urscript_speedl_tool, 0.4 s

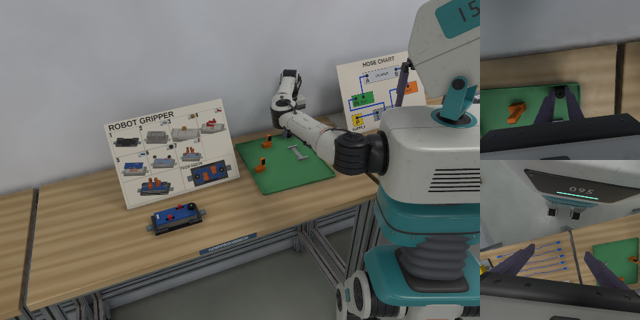R 528 547 1012, 0 100 0, -100 0 3, 128. L 164 848 1349, 0 100 0, 93 0 38, 25. Base. Camera 868, -3 59 81, 100 5 0

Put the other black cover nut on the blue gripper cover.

speedl(in_tool([0.000, 0.000, 0.000, 0.00, 0.00, 0.00]), a=5) # right
rq_move(0) # right
speedl(in_tool([-0.052, -0.050, -0.169, 0.00, 0.01, -0.26]), a=5) # left
rq_move(223) # left
set_base([0.000, 0.000, 0.000])
